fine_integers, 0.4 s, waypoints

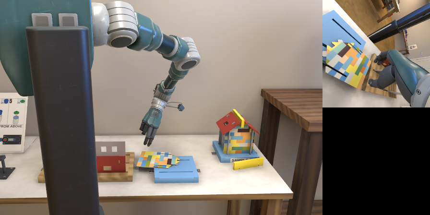R 378 -370 119, 12 31 -94, -88 46 4, 56, tips 15 11 124, 23 82 126, 6 82 125, -10 40 66, -21 39 60. Base. Camera -742 30 673, 88 -36 -32, -38 -93 1
37814,-36984,11922,-14698,24497,3053,5587,1465,1125,12410,2339,8217,12569,632,8206,12545,-962,3998,6604,-2088,3883,5975,0,0,0

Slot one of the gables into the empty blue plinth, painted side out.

39680,-34215,8786,-14096,24962,2889,5545,1486,1190,12388,2402,8174,12552,612,8174,12506,-965,3998,6549,-2060,3887,5987,-13,-13,3
